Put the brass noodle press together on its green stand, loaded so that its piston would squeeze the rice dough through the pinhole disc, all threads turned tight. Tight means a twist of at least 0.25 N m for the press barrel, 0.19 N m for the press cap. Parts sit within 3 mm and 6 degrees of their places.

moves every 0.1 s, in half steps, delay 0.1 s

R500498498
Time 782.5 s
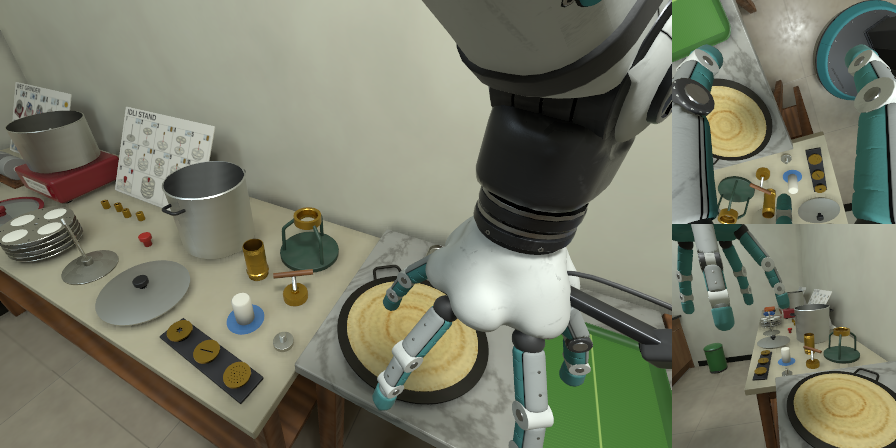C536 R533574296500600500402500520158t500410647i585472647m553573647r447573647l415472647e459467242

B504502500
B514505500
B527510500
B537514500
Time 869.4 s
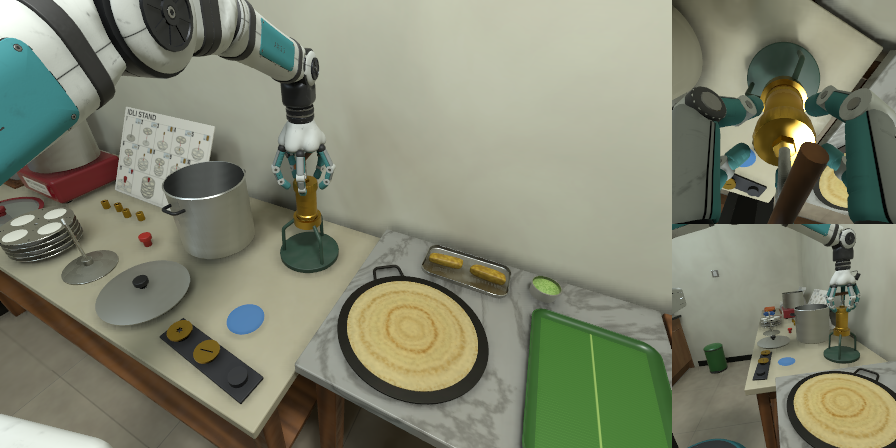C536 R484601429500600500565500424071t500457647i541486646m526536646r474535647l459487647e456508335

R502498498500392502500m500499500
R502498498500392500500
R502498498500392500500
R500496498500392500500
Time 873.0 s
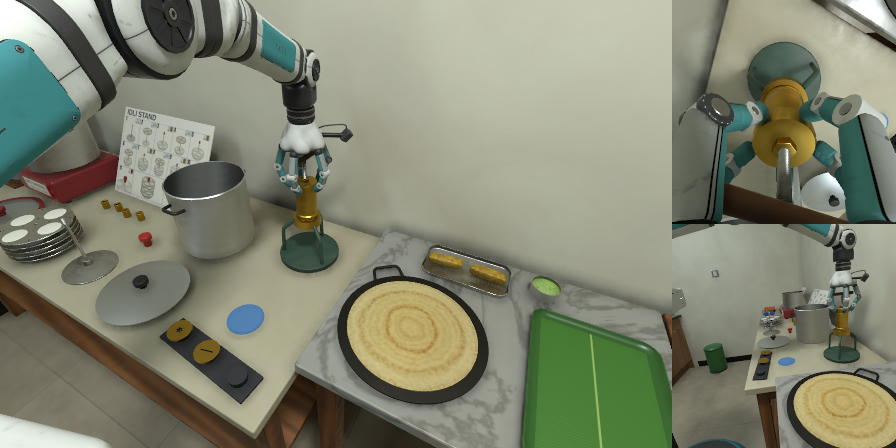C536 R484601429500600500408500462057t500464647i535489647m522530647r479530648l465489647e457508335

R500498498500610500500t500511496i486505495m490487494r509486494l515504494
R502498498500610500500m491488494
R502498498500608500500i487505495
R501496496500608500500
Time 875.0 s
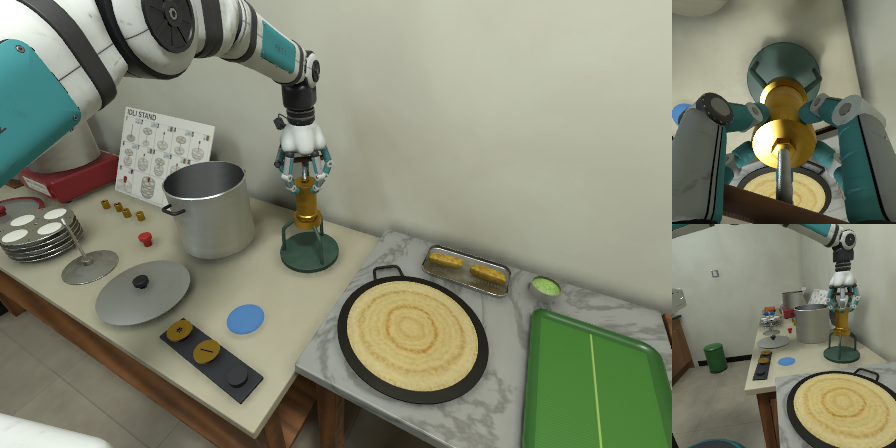C536 R484601429500600500593500464054t500465646i533489646m521528647r480529647l466489647e457508335

R500494498500610500500
R500494498500610500500
R500494498500608498500
R500494498500600498500
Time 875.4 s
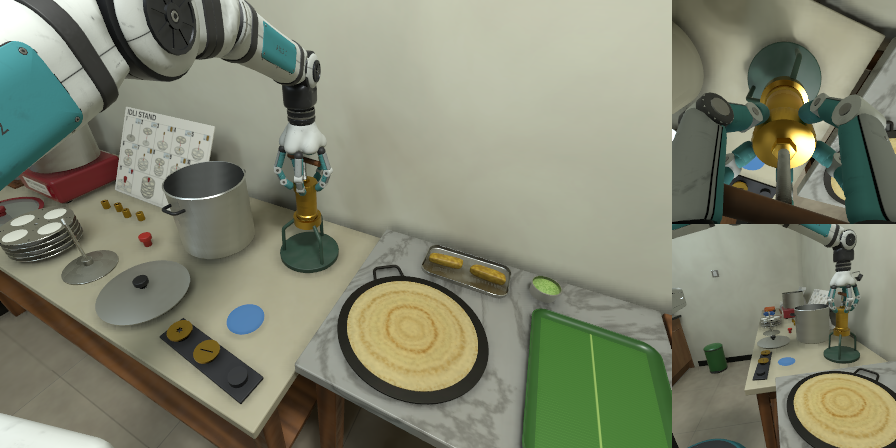C536 R484602429499600500530500405054t500465646i533489646m521528647r480529647l466489647e457508335

R500494498502564500500r507487494
R502494498502524500500
R502494498500504500500
hold
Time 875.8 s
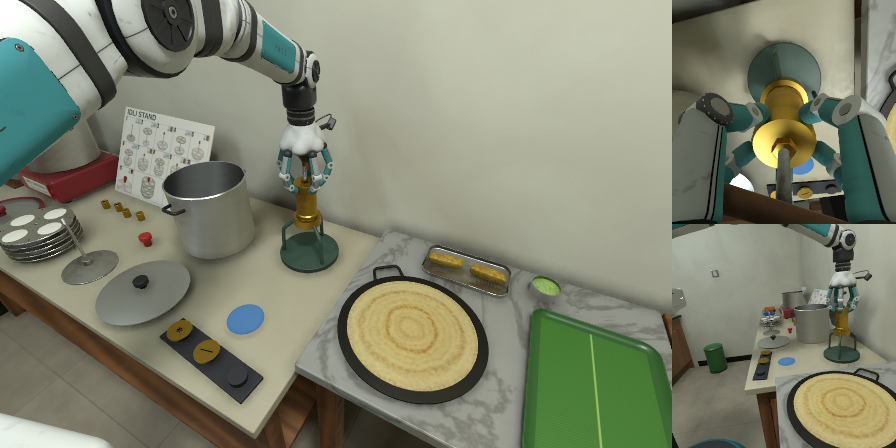C536 R484602429500600500492500400054t500465646i533489646m521528647r479528647l466489647e457508335

hold
Rt500507497i490503496m494491496r506490496l511503496
Rt500503499i497501499m498497499r502497499l504501499
R500494498500498500500t500499500i501500500m500501500r500501500l499500500
R500494498500496500500
R499496496500490500500t500499500i501500500m501500500r499500500
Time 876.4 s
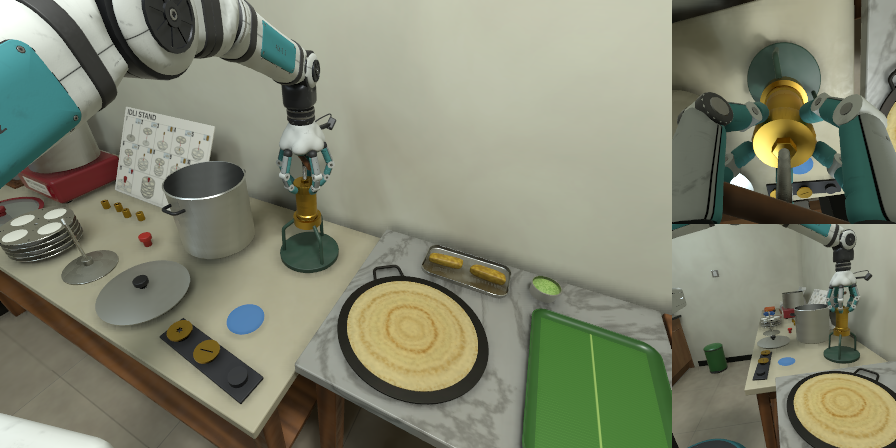C536 R484601429500600500493500400058t500464647i535489647m521530647r479530647l465489647e457508335

R501498496500480500500t500499500i501499500m501500500r499500500l499500500
R501498496500448500500t500497500i503499500m502502500r498502500l497499500
R502500498500414500500t500493500i506497500m504506500r496506500l494498500
R500500498500396500500t500494500m504505499r497505499
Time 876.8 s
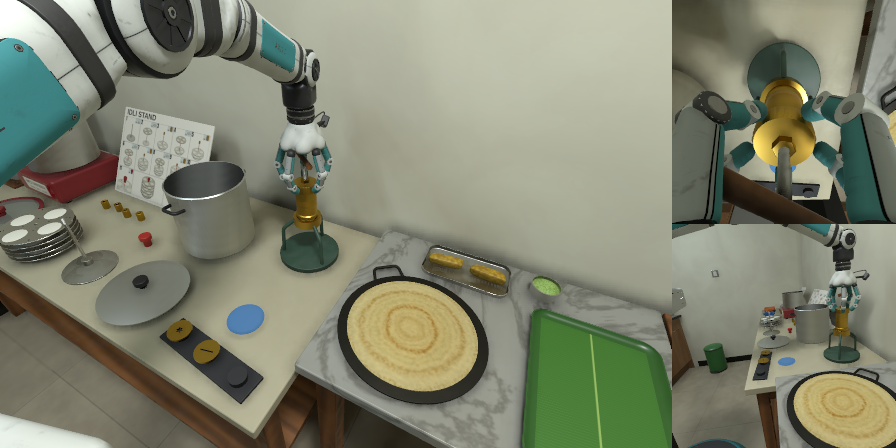C536 R484601429500600500521500402061t500461647i537488647m523531647r477531647l463488647e457508335

R499500496500394500500
R501498496500394500500
R501496496500394500500
R502498498500394500500
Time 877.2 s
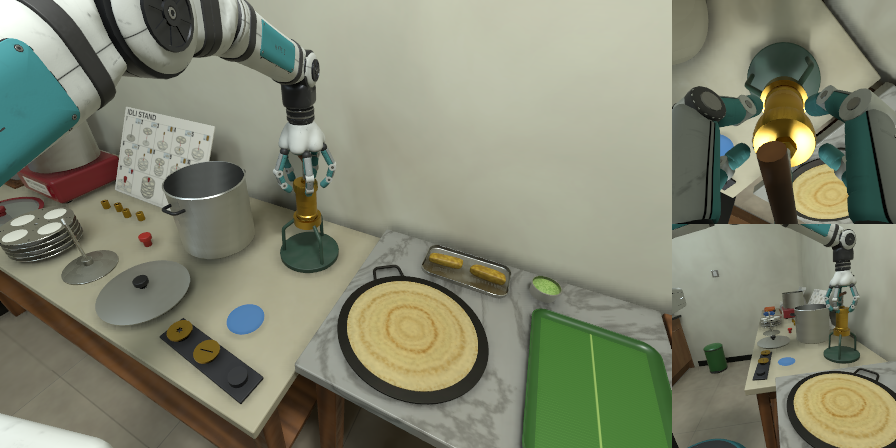C536 R484601429500600500588500453072t500456647i542486647m526536646r474535646l459487647e457508335

R500498498500394500500
R502498498500394500500
R502498498500394500500
R501498496500394500500
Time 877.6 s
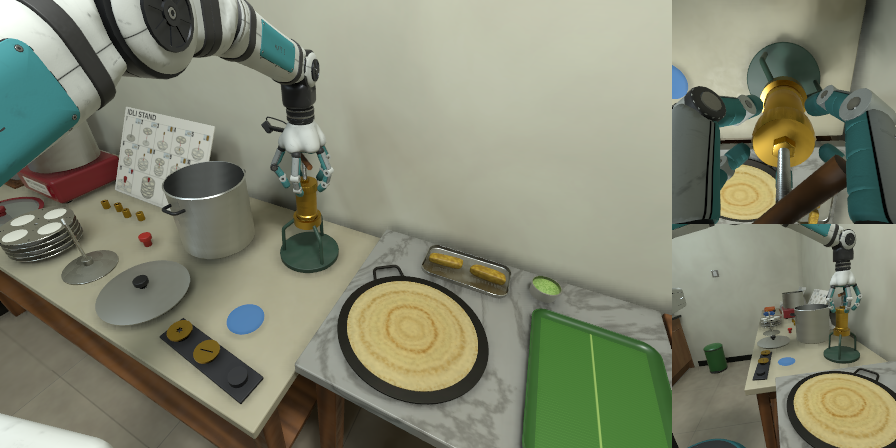C536 R484601429500600500596500529072t500456647i542486647m526536646r474535646l459487647e457508335

R499498496500394500500
R500496498500396500500
R502498498500396500500
R502498498500394500500
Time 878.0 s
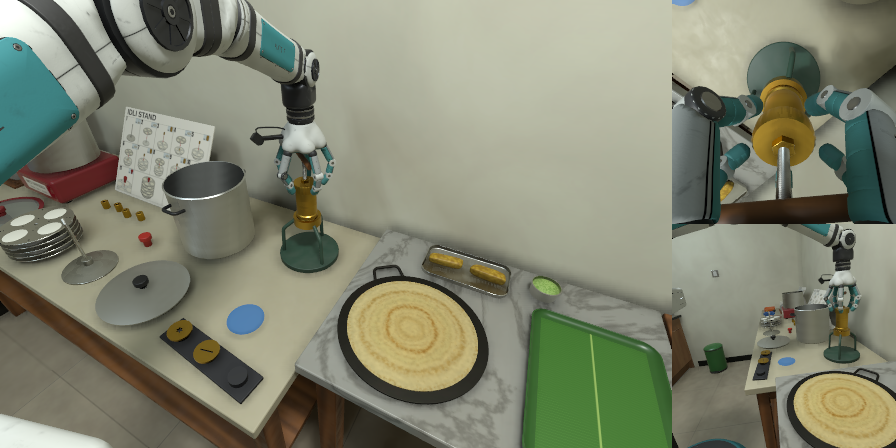C536 R484601429500600500548500588072t500456647i542486647m526536646r474535646l459487647e457508335

R501498496500394500500
R499498496500394500500
R500498498500394500500
R500498498500404500500
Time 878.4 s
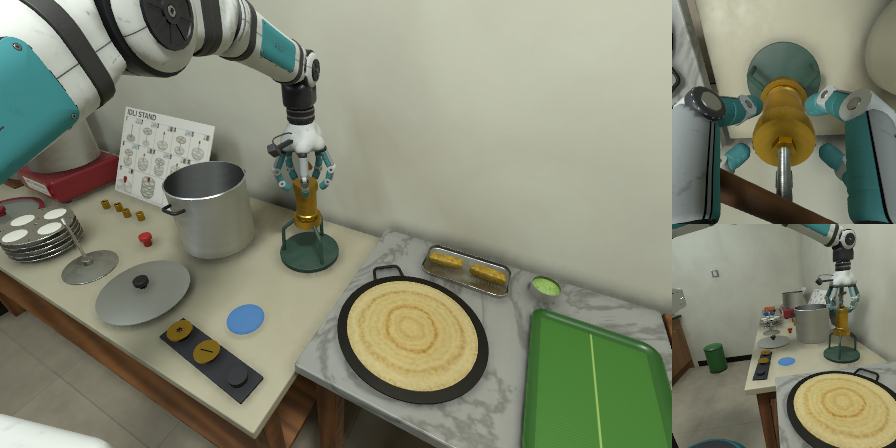C536 R484601429500600500472500596072t500456647i542486647m526536646r474535646l459487647e457508335

R502498498500442500500
R502498498500480500500
hold
hold
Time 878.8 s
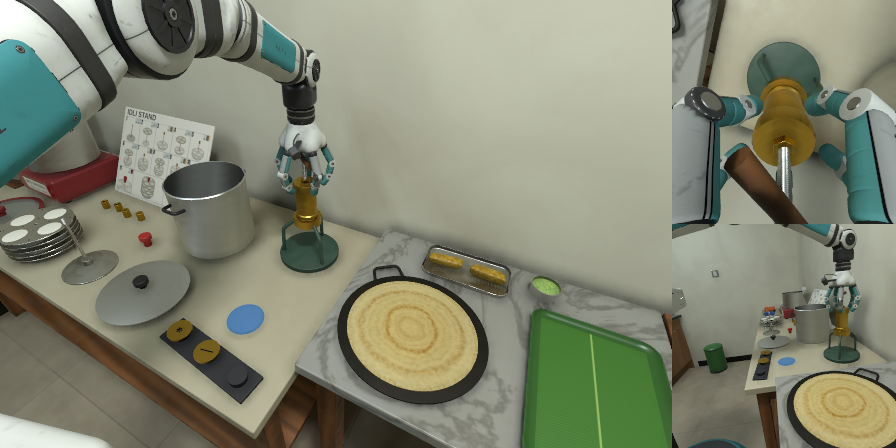C536 R484601429500600500448500585072t500456647i542486647m526536646r474535646l459487647e457508335

Rt500502500i498501500m499499500r501499500l503501500
R501500496500502500500t500506500i495502500m497496500r503496500l506502500
R501500496500508500500t500509500i492503500m495493500r505493500l509503500
R500500498500518500500t500511500i490504500m494491500r506491500
R500498498500550500500t500505500i495502500m494492500r504495500l506502500
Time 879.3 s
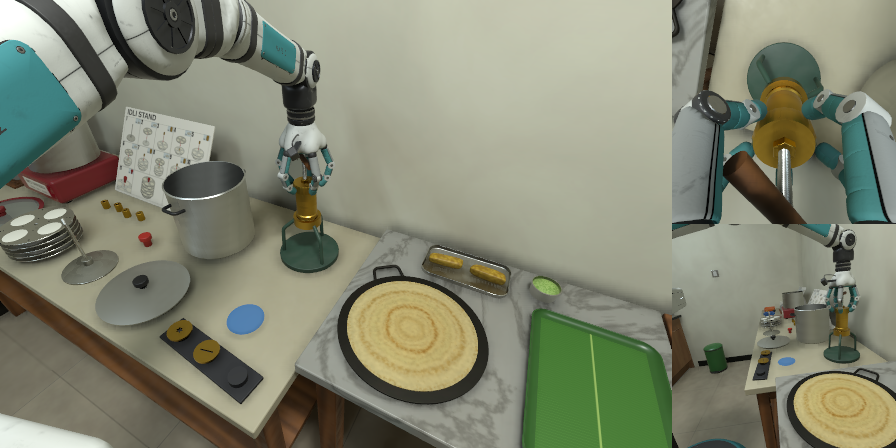C536 R484602429500600500454500589058t500464647i535489647m522530646r478530647l465489647e457508335

R500498498500584500500t500500499i499500500m499499500r499500500l501500500
R500498498500602500500t500505498i494502498m497497498r503496498l507502498
R500498498500606500500t500509496i489504495m494493496r506491496l512503495
R502498498500606500500t500512496i485505494m492489495r509488495l516505493
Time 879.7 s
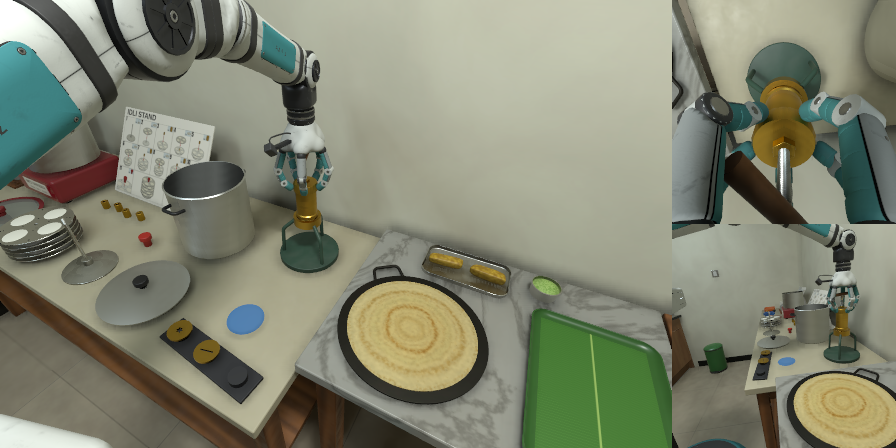C536 R484602429500600500511500599056t500464647i534488647m521529646r479529646l466489647e457508335

R502498498500606500500
R502496498502606500500l515504494
R500496498502606500500
R500496498500606500500i487505495
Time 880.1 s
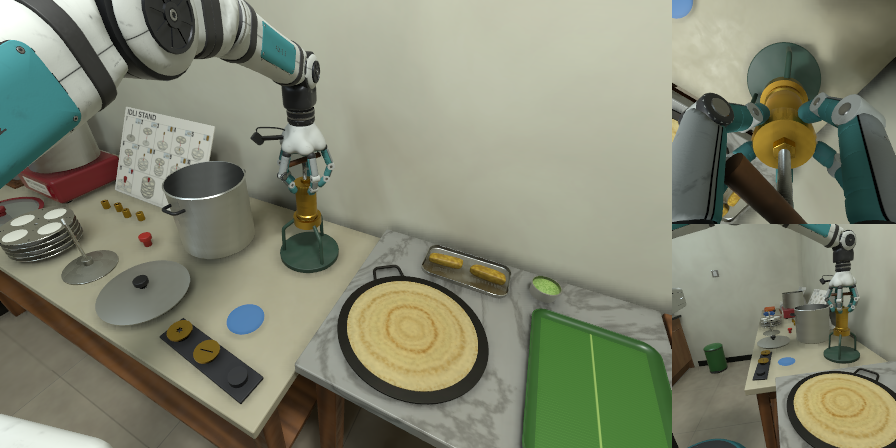C536 R484602429500600500577500563055t500465646i533489646m521529646r480529646l467490647e457508335

R502496498500604500500
R502496498500604500500
R502496498500606500500
R502496498500608500500i487507495m491490495r506487495l515502494
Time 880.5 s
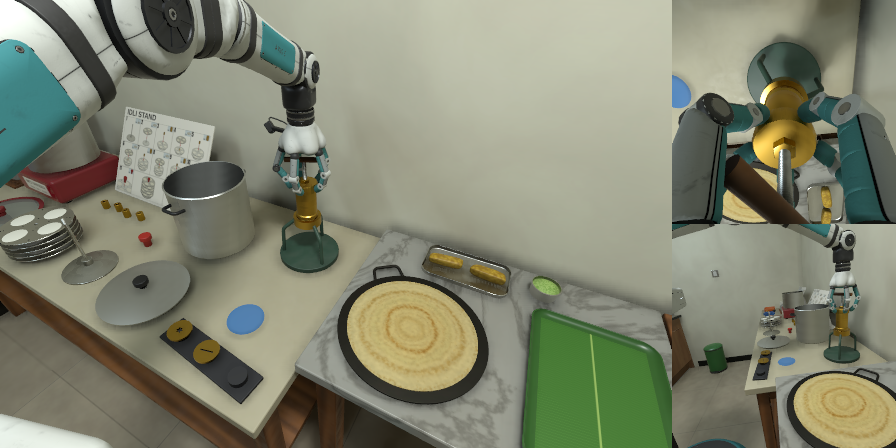C536 R484602429500600500598500482055t500465646i533487646m523528646r481530646l466491646e457508335

R502496498500600500500
R500496498500564500500i489511495m486495495r500484495l518494494
R502496498500526500500i490513495m484497496r499483495l517493495
Ri492515495m482499496r498481495l519490494
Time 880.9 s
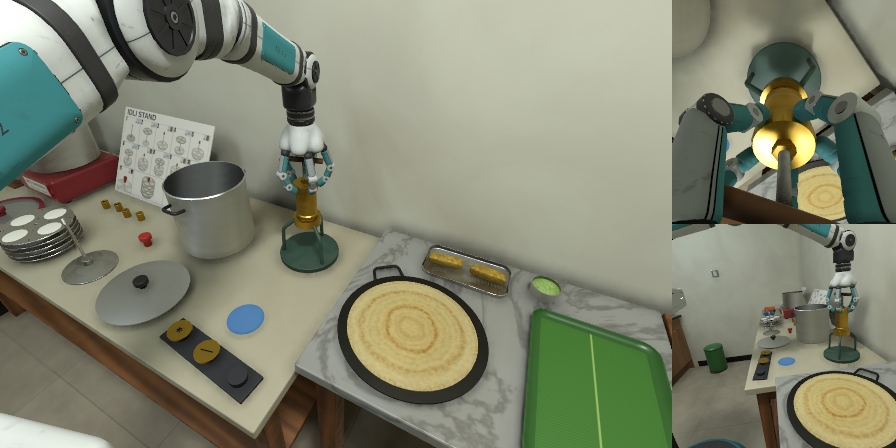C536 R484602429500600500580500440055t500465646i531484646m524525645r484532646l465495646e457509335

hold
Rt500509497i492508497m492495497r503490497l514498496
Rt500503499i496500499m499497499r504498499l504502499
Rt500499500i499497500m503498500r503502500l499503500
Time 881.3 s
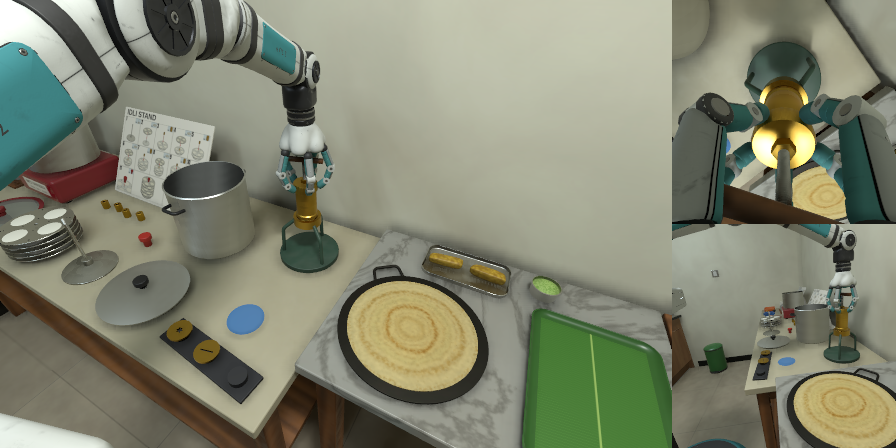C536 R484602429500600500580500440055t500465647i534490646m520529646r480529646l466491647e457509335

Ri499497500m503498500r502502500l498503500
R501496496500500500500t500499500i500498500m502499500r502502500
R499496496t500499500r502502500l498502500
R500494498t500497499i502498499m502502499r500504499l497500499
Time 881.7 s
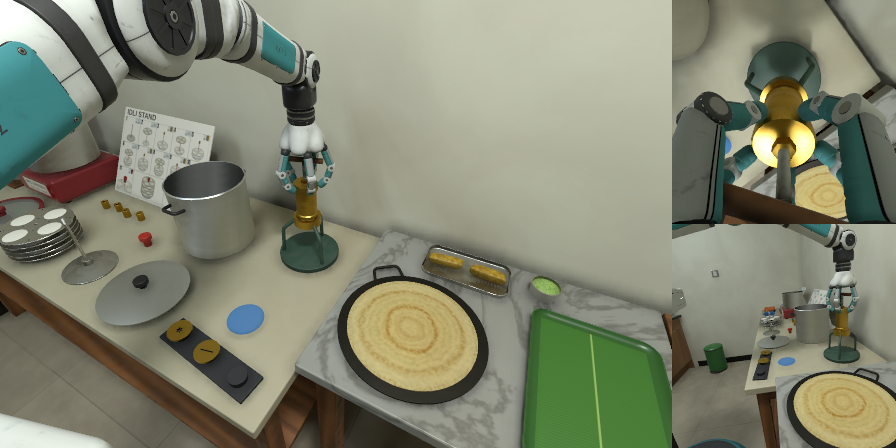C536 R484602429500600500580500440059t500462647i535487647m523529646r482532647l463494647e457508335

R500492498t500493500i506498500m504506500r496505500l494497500
R501490496t500491500i510498500m506510501r492506500l492494500
R501488496t500490500i512498500m506511501r490507500l491492500
R502484498t500489500i512498500m506511501r490508500l490493500
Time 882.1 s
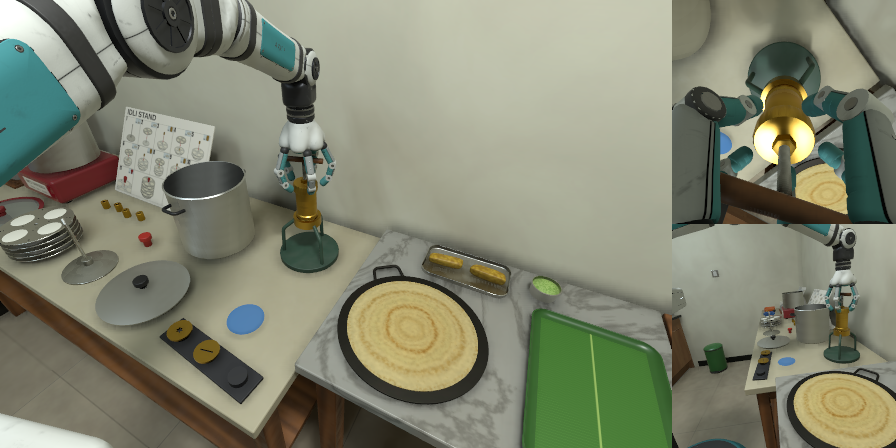C536 R484600429500600500580500440077t500454647i543485647m529537647r475538646l456489647e457508334

R500482498t500489500i512497500m506511500r491509500l489494500
R499480496t500489500i512497500m507510500r492509500l489495500
R501478496t500489500i511497500m506509500r493509500l489495500
R502476498t500493500r495506500l493497500
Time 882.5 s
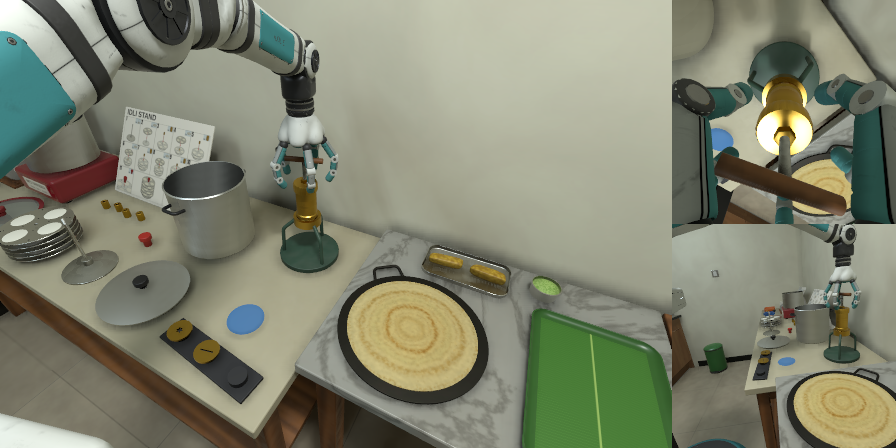C536 R484596429500600500580500440104t500440647i557481647m536549647r465549647l443482647e456506334

R502472498m502503500
R500468498
R499464496
R501460496
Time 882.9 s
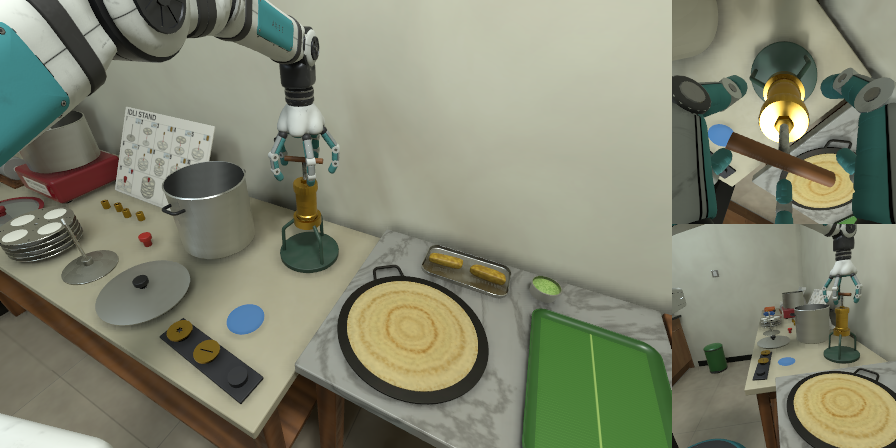C536 R484590429500600500580500440111t500437647i560480647m538552647r463552647l440481647e456503333

R501454496
R502448498
R500446498
R500448498
